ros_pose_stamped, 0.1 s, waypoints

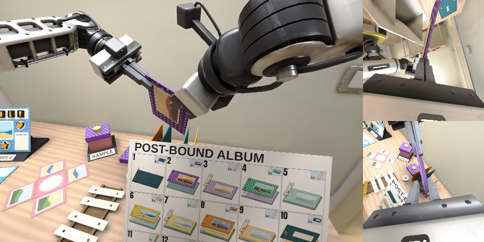R 431 -34 1154, 73 36 -58, 65 -64 41, 22. L 485 31 1175, -42 -75 -50, 65 -64 42, 1. Base. Camera 130 -9 1274, 87 -8 -49, -9 -100 0
right_pose: {position: {x: 0.4306, y: -0.0343, z: 1.1542}, orientation: {x: 0.781, y: 0.424, z: 0.458, w: 0.015}}
right_gripper: {position: 0.0218}
left_pose: {position: {x: 0.4853, y: 0.0315, z: 1.1754}, orientation: {x: 0.834, y: 0.238, z: -0.353, w: 0.351}}
left_gripper: {position: 0.0012}
base: {forward: 0.0000, left: 0.0000, turn_left: 0.000}

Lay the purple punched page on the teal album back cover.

right_pose: {position: {x: 0.4381, y: -0.0300, z: 1.1482}, orientation: {x: 0.781, y: 0.424, z: 0.459, w: 0.015}}
left_pose: {position: {x: 0.4854, y: 0.0318, z: 1.1754}, orientation: {x: 0.835, y: 0.239, z: -0.352, w: 0.349}}
left_gripper: {position: 0.0000}
